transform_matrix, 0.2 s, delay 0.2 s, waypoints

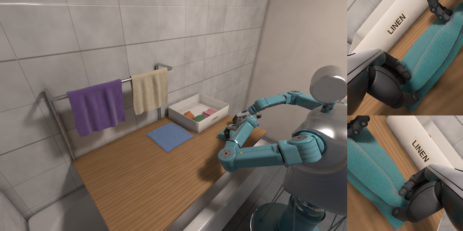R 556 -80 24, 2 1 -100, 90 44 3, 27, tips 15 25 125, 21 67 126, 4 68 125. L 503 97 24, 3 0 -100, -100 6 -3, 30, tips 16 -24 124, 21 -68 125, 4 -69 125. Base. Camera 24 974 762, 67 -53 -51, -63 -78 -1
right matrix: -0.444 0.896 0.024 0.556 0.896 0.444 0.015 -0.080 0.003 0.028 -1.000 0.024; gripper: 0.027; thumb: 0.015 0.025 0.125; index: 0.021 0.067 0.126; middle: 0.004 0.068 0.125
left matrix: -0.060 -0.998 0.026 0.503 -0.998 0.060 -0.001 0.097 0.000 -0.026 -1.000 0.024; gripper: 0.030; thumb: 0.016 -0.024 0.124; index: 0.021 -0.068 0.125; middle: 0.004 -0.069 0.125
base: 0.000 0.000 0.000

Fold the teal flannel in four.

right matrix: -0.444 0.895 0.034 0.561 0.896 0.443 0.018 -0.078 0.001 0.039 -0.999 0.024; gripper: 0.010; thumb: 0.015 0.034 0.125; index: 0.021 0.056 0.126; middle: 0.004 0.059 0.126
left matrix: -0.060 -0.998 0.023 0.507 -0.998 0.060 -0.002 0.097 0.001 -0.023 -1.000 0.024; gripper: 0.017; thumb: 0.015 -0.030 0.124; index: 0.021 -0.060 0.126; middle: 0.004 -0.062 0.125
